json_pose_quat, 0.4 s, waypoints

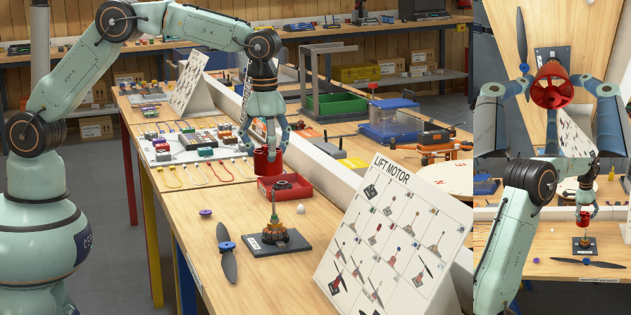R 569 -127 226, -1 0 -100, 95 -32 -1, 62, tips 0 -40 146, 34 20 146, -33 19 146. Base. Camera 602 -1868 662, -6 97 -25, 100 5 -6
{"arm": {"position": [0.569, -0.127, 0.226], "rotation": [0.004, -0.811, -0.585, 0.002], "gripper": 0.062, "thumb": [0.000, -0.040, 0.146], "index": [0.034, 0.020, 0.146], "middle": [-0.033, 0.019, 0.146]}, "base": [0.000, 0.000, 0.000]}

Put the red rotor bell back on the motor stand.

{"arm": {"position": [0.576, -0.146, 0.168], "rotation": [0.002, -0.810, -0.586, 0.002], "gripper": 0.047, "thumb": [0.000, -0.023, 0.142], "index": [0.013, 0.007, 0.139], "middle": [-0.013, 0.007, 0.140]}}
